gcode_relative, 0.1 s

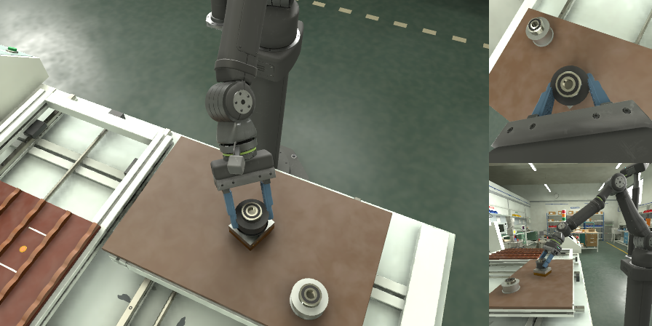R 237 -655 57, 42 -49 -76, -76 -64 0, 59. Camera 376 -1001 744, -24 54 -81, 91 41 0

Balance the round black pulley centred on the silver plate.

G91 G1 X-0.2 Y-0.3 Z-2.7 A0.0 B0.0 C0.0 S49.1
